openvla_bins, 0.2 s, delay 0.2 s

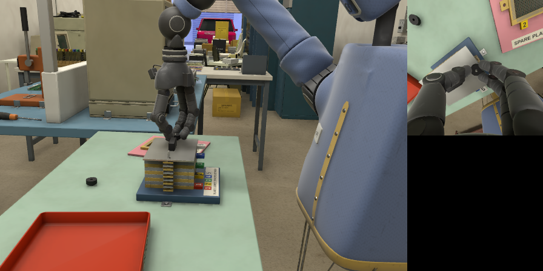R -74 -10 918, -2 96 29, 66 -20 73, 13, tips 0 -19 175, 15 17 177, -15 17 177. Base. Camera 379, 3 -96 -29

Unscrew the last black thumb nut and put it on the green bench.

129 128 128 130 58 107 1 128 128 128 128 128 128 128 129 128 128 128 128
